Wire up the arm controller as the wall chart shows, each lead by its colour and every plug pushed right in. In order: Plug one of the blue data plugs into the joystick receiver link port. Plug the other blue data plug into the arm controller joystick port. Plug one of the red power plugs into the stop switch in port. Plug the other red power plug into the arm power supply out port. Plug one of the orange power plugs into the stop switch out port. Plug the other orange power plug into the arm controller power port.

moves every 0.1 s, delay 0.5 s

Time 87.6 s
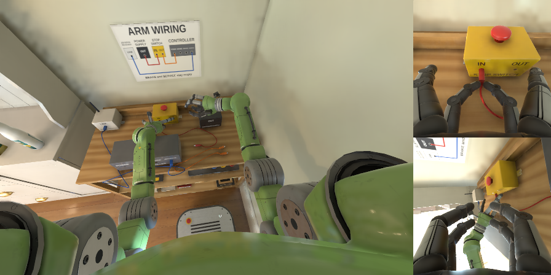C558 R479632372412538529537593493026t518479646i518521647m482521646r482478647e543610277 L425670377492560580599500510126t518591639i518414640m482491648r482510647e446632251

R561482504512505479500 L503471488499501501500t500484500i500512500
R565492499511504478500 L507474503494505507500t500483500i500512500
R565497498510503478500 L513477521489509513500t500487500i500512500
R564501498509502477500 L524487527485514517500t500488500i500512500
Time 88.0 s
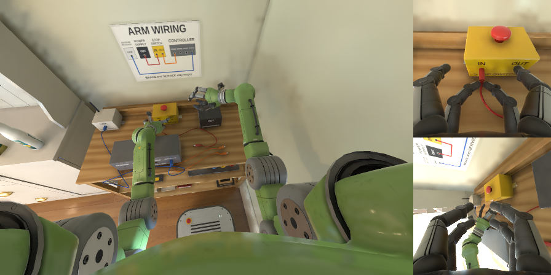C558 R486622377419546537549587500028t518478647i518522647m482522647r482478647e544605278 L426669376492560580599500510110t518563646i518437647m482491648r482510647e446632250

R565505496508502476500 L535497522482517518500t500488500i500512500
R564510491507502476500 L543503507481519518500t500488500i500512500
R561516486506502476500 L546502492481520517500t500488500i500512500
R552527480505501476500 L546502481481521515500t500495500i500512500
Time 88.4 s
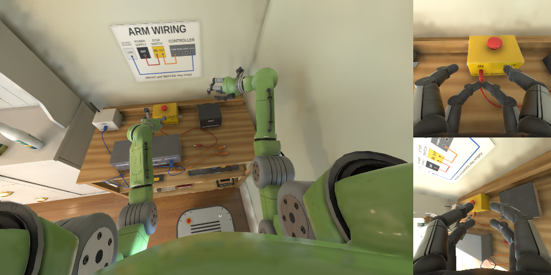C558 R508614381435558549570571509028t518478647i518522647m482522647r482478647e548604277 L426660372492561579600502509081t518546646i518449647m482493647r482508647e446630250

R542537476504501477500 L545502477481522514500t500495500i500512500
R530536479503501481500 L542503475481523512500i500509500m500488500r500511500
R519527485501501486500 L540504473480524510500
R509514492500501492500 L536504469480524509500
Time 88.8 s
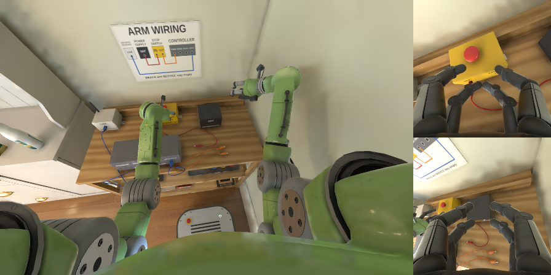C558 R540616379462570561591538514028t518478647i518522647m482522647r482478647e552607272 L441657381490577563594528480047t518528647i518465647m482493647r482508647e449622265

R502505497500500497500 L532503464480525508500
R499501498 L527503459480526506500
L522505457480526504500
L517514461480525502500
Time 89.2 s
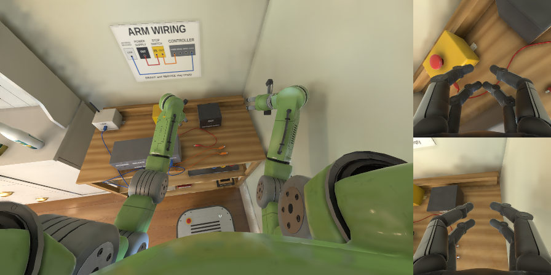C558 R560629372485574566599507514028t518478647i518522647m482522647r482478647e551615262 L460658373489590543574536443026t518520647i518478647m482491647r482510647e455617271

L513523467481524501500
L507526480487515500500
L502523493
L500513499
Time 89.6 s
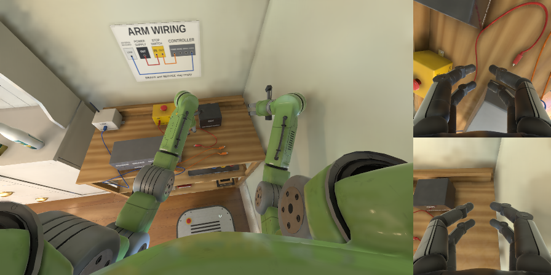C558 R562633370491574566599500514028t518478647i518522647m482522647r482478647e550617259 L474660357488597520542523412023t518519647i518481647m482481647r482519647e460612271

L499504499
L499500498
hold
hold
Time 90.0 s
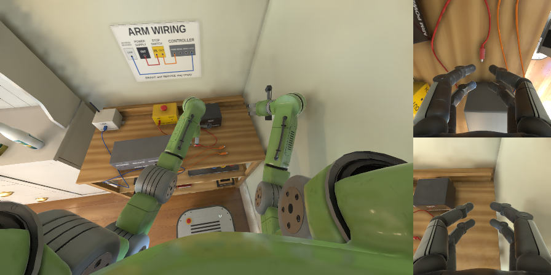C558 R562633370491574566599500514028t518478647i518522647m482522647r482478647e550617260 L480668344489599500511501401022t518519647i518481647m482481647r482519647e462612271

hold
R499499499
hold
hold
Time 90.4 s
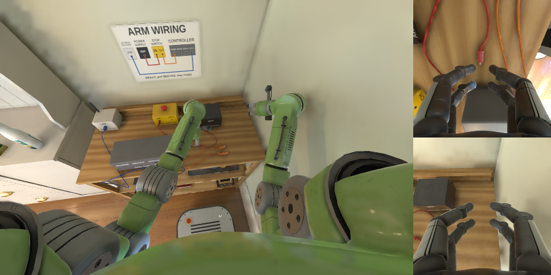C558 R562633370491574566599500514028t518478647i518522647m482522647r482478647e550617259 L480672343489599499511500401022t518519647i518481647m482481647r482519647e462613271

L499507500
L499514502500501499500
L499517503
L499516503
R499499499 L499515501501501500500
L499512499
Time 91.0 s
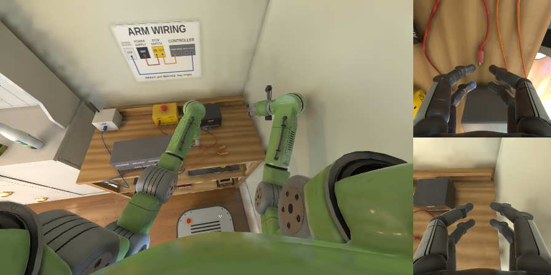C558 R562633370491574566599500514028t518478647i518522647m482522647r482478647e550617259 L480672343489599499511500401022t518519647i518481647m482481647r482519647e462613271

L500508498
L500505498
L500503499
hold
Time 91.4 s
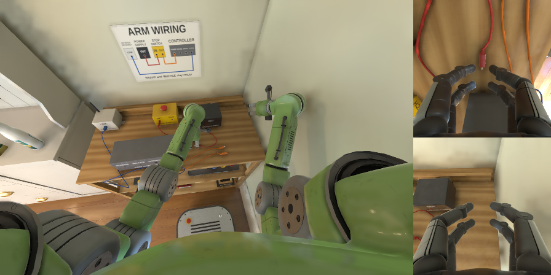C558 R562633370491574566599500514028t518478647i518522647m482522647r482478647e550617259 L480678345490599498511499401022t518519647i518481647m482481647r482519647e462615272

L499500499
hold
Lt500497500i500502500m500504500r500497500
Lt500495500i500505500m500506500r500495500
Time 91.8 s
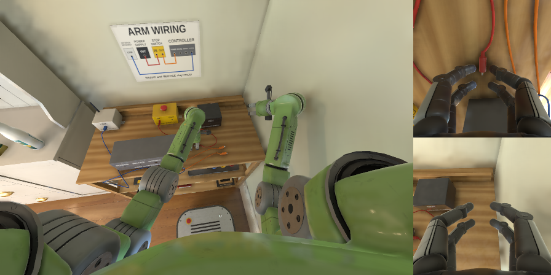C558 R562633370491574566599500514028t518478647i518522647m482522647r482478647e550617259 L480683345490599499510500400022t518519647i518481647m482481647r482519647e462617272

Lr500495500
Lt500495500i500505500m500506500r500495500
Lt500495500i500505500m500506500r500495500
Lt500495500i500505500m500506500r500495500
Lt500500499i500501500m500506500r500495500
Lt500501500m500506500r500494500
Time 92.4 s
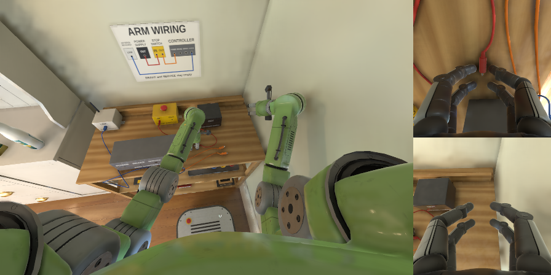C558 R562633370491574566599500514028t518478647i518522647m482522647r482478647e550617259 L480683345490599499510500400018t518517647i518482646m482484647r482517647e462617272

Lr500494500
Lt500492497i500510496m500510495r500491495
Lt500478489i500530484m500529481r500472482
Lt500467479i500544468m500543463r500458465
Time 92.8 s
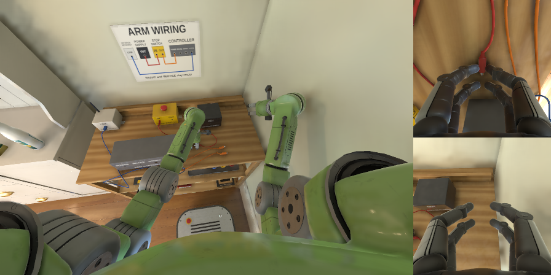C558 R562633370491574566599500514028t518478647i518522647m482522647r482478647e550617260 L480683345490599499510500400010t518512647i518487647m482490647r482511647e462617272

Lt500465476i500547462m500545458r500456460
Lm500544459r500456461
Lm500544460r500456462
Lr500457463
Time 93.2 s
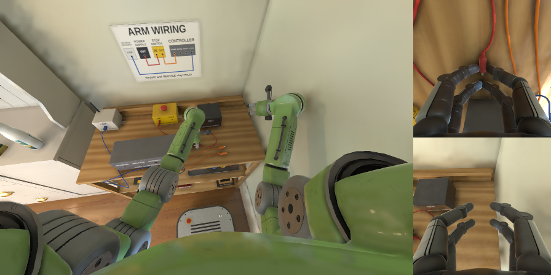C558 R562633370491574566599500514028t518478647i518522647m482522647r482478647e550617259 L480683345490599499510500400009t518513647i518488646m482494648r482507647e462617272

Lt500467478
hold
L500495499
L500490499
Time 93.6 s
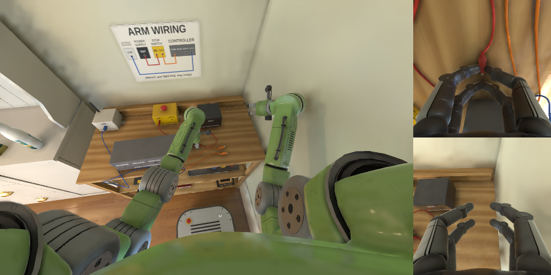C558 R562633370491574566599500514028t518478647i518522647m482522647r482478647e550617259 L480683345490599499510500400004t518510645i518490646m482496645r482505645e462617272

L499485499
R498499501 L499482499
R493498514502498501500 L499481499
R487498530504497502500 L499481499500501499500
R480499544506495502500 L499479500504507493500
R473498550508494502500 L498476500508514487500
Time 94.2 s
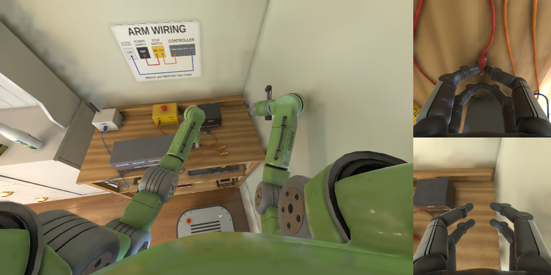C558 R562633370491574566599500514028t518478647i518522647m482522647r482478647e550617259 L480681345490599499510500400004t518510645i518489646m482497645r482505645e462617272

R462495542509494503500 L498474498511518484500
R451492527509494503500 L499473498514520483500
R445491503509494503500 L502475501516520483500
R443491483509494503500 L506477504517520484500
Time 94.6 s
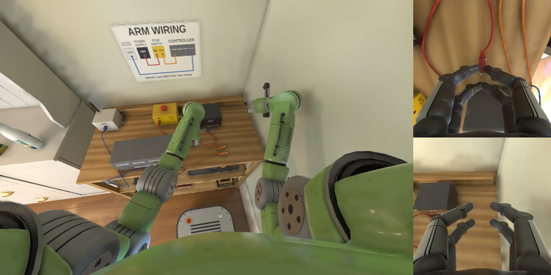C558 R560633374489573567599501516028t518478647i518522647m482522647r482478647e551617265 L480674345490599499510500400004t518510645i518489646m482497645r482505645e462614272

R446492469509494503500 L509479507519520485500
R451494462509494503500 L511482509520519486500
R459495455509494503500 L513484510521518487500
R467495449508494503500 L513484511522517487500
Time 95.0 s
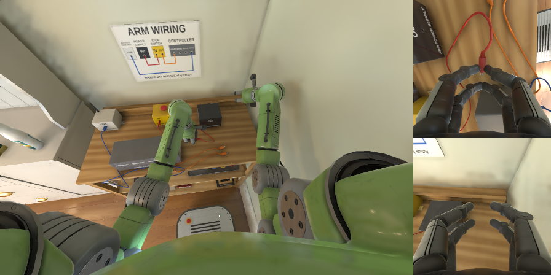C558 R544631394479565574597503525028t518478647i518522647m482522647r482478647e550616275 L480663345514598515486517402004t518510645i518489646m482497645r482505645e455616261

R476496443508494503500 L513484510524515488500
R484498439508494503500 L513483510525514489500
R491499437509494503500 L513483510526513489500
R494499439508494503500 L513484510526511490500
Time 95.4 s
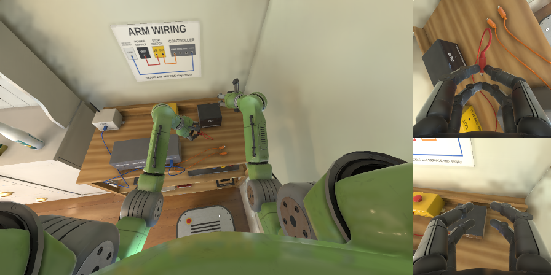C558 R522628384471554579594503533028t518478647i518522647m482522647r482478647e546621262 L485653349541585532467547418004t518510645i518489646m482497645r482505645e452621255

R496499451507495503500 L510488508522508492500
R496500468505497502500 L507492506516505494500
R492505495 L503496503508503497500
R487510517
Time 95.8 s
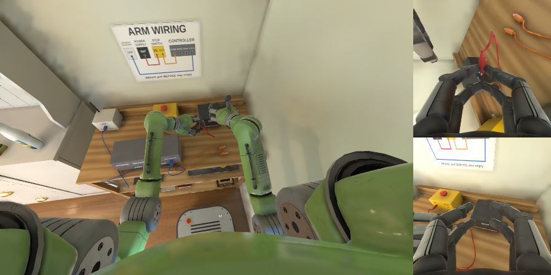C558 R511626364464544582592502540028t518478647i518522647m482522647r482478647e549624237 L490647354561566544461573444004t518510645i518489646m482497645r482505645e450627251

R489509520500499500500
R494506511
R498502503
hold
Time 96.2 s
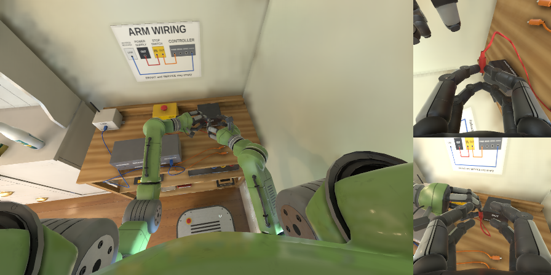C558 R509625341457534584589500546028t518478647i518522647m482522647r482478647e555623216 L495640359575541552466591478004t518510645i518489646m482497645r482505645e449632251

hold
hold
hold
hold
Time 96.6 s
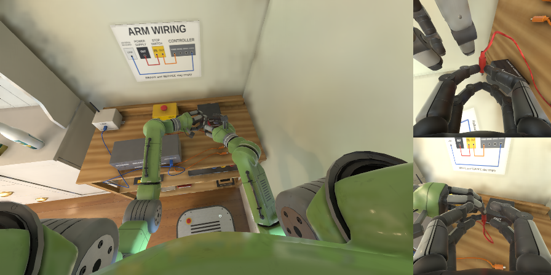C558 R504629346455533583588500547028t518478647i518522647m482522647r482478647e554627222 L496640359577537552467593482004t518510645i518489646m482497645r482505645e449632250

R501506503500499500500e497507503 L500499499e500499500
R501512506501498500500e497506503 Le500500499
R500513506
R498511505
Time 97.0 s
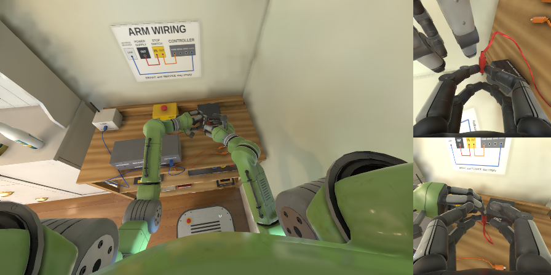C558 R504629347455533583588500547028t518478647i518522647m482522647r482478647e554627223 L496639359577537552467593482004t518510645i518489646m482497645r482505645e449632251

R498509503
R499505501
hold
hold
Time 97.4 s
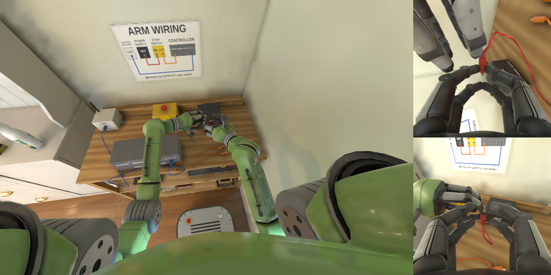C558 R504631348454532583587500548028t518478647i518522647m482522647r482478647e553628224 L496639359577537552467593482004t518510645i518489646m482497645r482505645e449632251

hold
hold
hold
R500500498
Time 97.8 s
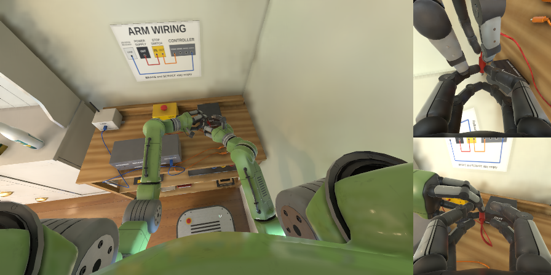C558 R504635350454532583587500549028t518478647i518522647m482522647r482478647e553629225 L496639359577537552467593482004t518510645i518489646m482497645r482505645e449632250

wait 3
Rm500496501r500504501
hold
Rm500496501r500504501
Rm500495501r500506500 Li500547461
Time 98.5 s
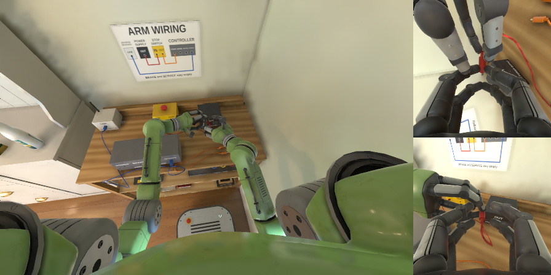C558 R504635350454532583587500549028t518478647i518522647m482522647r482478647e553629225 L496639359577537552467593482004t518510645i518489646m482497645r482505645e449632250

Rm500494500r500506500
Rm500494499r500507499
Rm500493499r500507499
Rm500494499
hold
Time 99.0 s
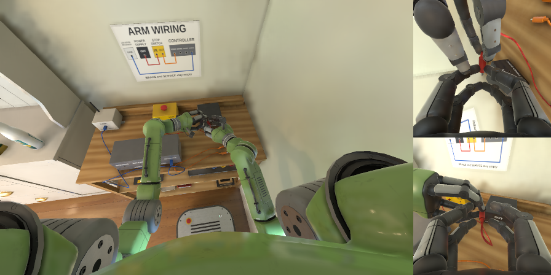C558 R504635350454532583587500549028t518478647i518522647m482519648r482481648e553629225 L496639359577537552467593482004t518510645i518489646m482497645r482505645e449632250

Rm500497499r500503499
Rm500495499r500505498
Rm500494498r500507498
Rm500492498r500508497 Lt500475485i500539473m500536472r500464474
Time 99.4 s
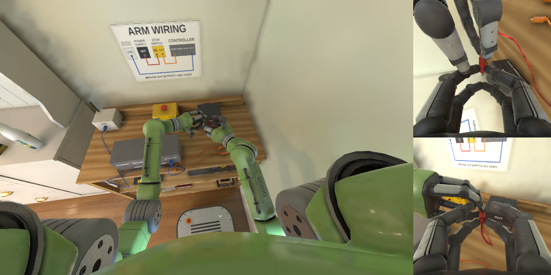C558 R504635350454532583587500549028t518478647i518522647m482512647r482489647e553629225 L496639359577537552467593482004t518510645i518489646m482497645r482505645e449632250

Rm500491497r500509497 Lt500491496i500515493m500514493r500486493
Rm500491496r500510496 Lt500501500i500500501m500500501r500500501
Lt500501500i500499500m500499500r500501500
Lt500501499i500499499m500499499r500501499
R500499499 Lt500501499i500498499m500499499r500501499
Lt500505500i500495500m500494500r500507500
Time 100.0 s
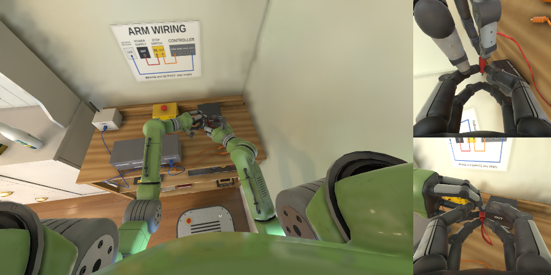C558 R504635350454532583587500549028t518478646i518522647m482509647r482491647e553629225 L496639359577537552467593482004t518510645i518489646m482496646r482505645e449632250

Lt500511501i500490500m500486500r500512501
Lt500509501i500492500
Lt500504501i500496500m500490500r500508501
L499499498
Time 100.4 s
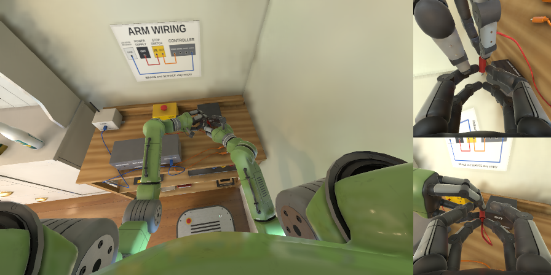C558 R504635350454532583587500549028t518478646i518522647m482509647r482491647e553629225 L496639359577537552467593482010t518513645i518487646m482494646r482508645e449632250

L492496495
R501501500 L482491492
R503512503499504500500e501506502 L469484491
R505525508499509500500 L461478492
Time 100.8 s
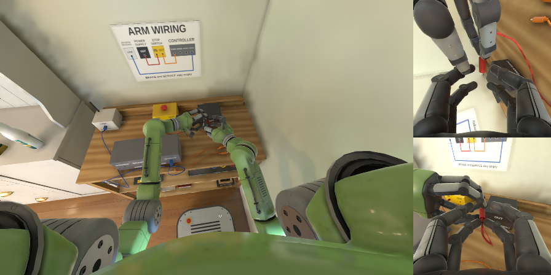C558 R504635350454532583587500549028t518478646i518522647m482509647r482491647e553629225 L496639359577537552467593482028t518522646i518479646m482482646r482518646e449632250

R507535513500513500500 L470478493
R508543516500516499500 L485480497499500500500
R508546517500517499500 L499488507492496497500
R507543517500516500500 L509495518484492495500
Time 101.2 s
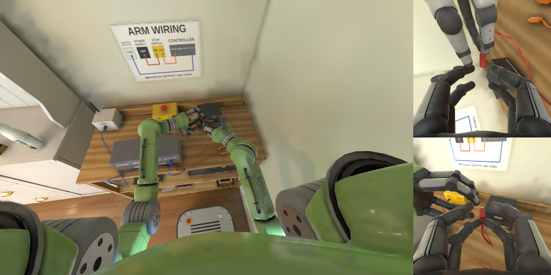C558 R504636350454532583588500548028t518478646i518522647m482509647r482491647e553629225 L491637357577537553467593482027t518522647i518479646m482479646r482521647e448631249

R503534515501512500500 L514503524479488493500
R500523512501507500500 L516508526476485492500
R499513507500504500500 L516511525475483491500
R500507503 L516511524475482491500
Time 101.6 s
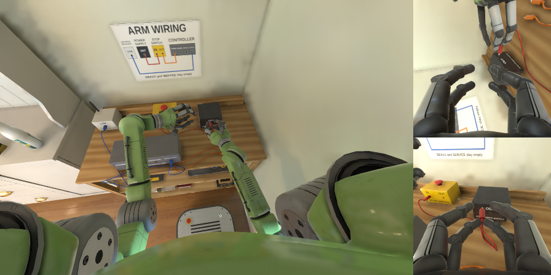C558 R508652357472534590595500530028t518478646i518522647m482509647r482491647e554632228 L480627355576538553468593480027t518522647i518479646m482479646r482521647e446629250

L517511524476482492500
L517511524477481492500
L517511524477480492500
L517512524477479492500
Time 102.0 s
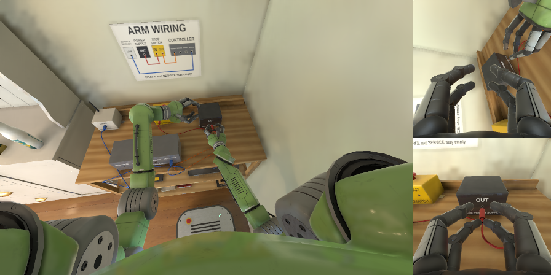C558 R509665363485533593599500516028t518478646i518522647m482509647r482491647e553638234 L486630366571546552485583447027t518522647i518479646m482479646r482521647e447625258

L517513524478479492500
L516513524479478492500
L516514524480477492500
L515516522481477492500
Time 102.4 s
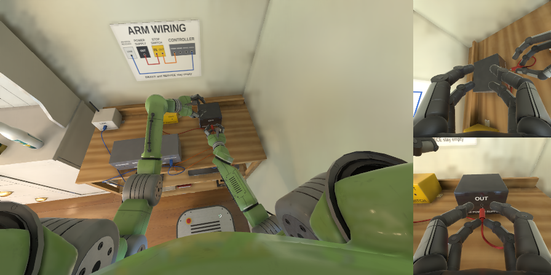C558 R509666363486533593599500515028t518478646i518522647m482509647r482491647e552639236 L493635377564557552512559420027t518522647i518479646m482479646r482521647e450619268

L513520519481476493500
L510522515483477493500
L506520507490485496500
R499499499 L501517501
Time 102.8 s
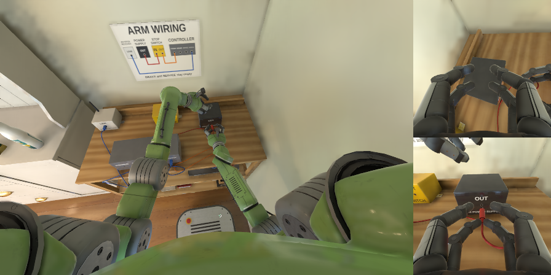C558 R509666363486533593599500515028t518478646i518522647m482509647r482491647e552639236 L500641387556566550544528415027t518522647i518479646m482479646r482521647e455612279

L500514498
L499512498
L499510499500500500500
L500509499
